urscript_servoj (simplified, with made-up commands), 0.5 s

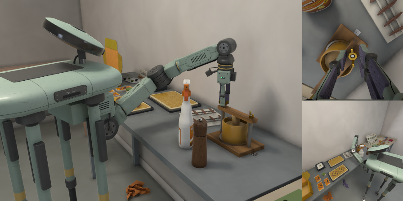R joints 5 117 73 65 71 115 171, 636 -367 178, 1 1 -100, 93 36 1, 26. Torso joints 618. Base. Camera -462 -1008 621, 67 67 -33, 70 -71 -3
servoj([0.0857, 2.0442, 1.2804, 1.1356, 1.2345, 2.0120, 2.9793])
rq_move(200)
set_torso([0.618])
set_base([0.000, 0.000, 0.0000])

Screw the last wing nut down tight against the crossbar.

servoj([0.0834, 2.0409, 1.2735, 1.1435, 1.2344, 2.0128, 3.0077])
rq_move(141)
set_base([0.000, 0.000, -0.0001])
